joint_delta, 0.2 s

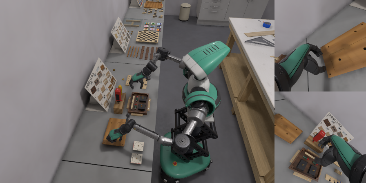R joints 106 21 -76 102 66 -97 74, 483 29 1137, 0 -2 -100, 100 4 0, 45, tips 15 17 124, 24 77 126, 7 77 125, -10 40 66, -21 39 60. L joints 67 69 -62 93 61 -59 32, 584 388 950, 1 0 -100, -99 -10 -1, 45, tips 15 -17 125, 24 -77 126, 6 -77 125, -10 -40 66, -21 -39 60. Torso joints 268. Base. Camera 334 1166 2155, 9 -73 -68, -99 -13 1

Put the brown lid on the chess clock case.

R470406454392437536531501t500500500r500500500l500500500 L497502507453523512455501t500500500i500500500m500500500r500499499l500500500 B500500500
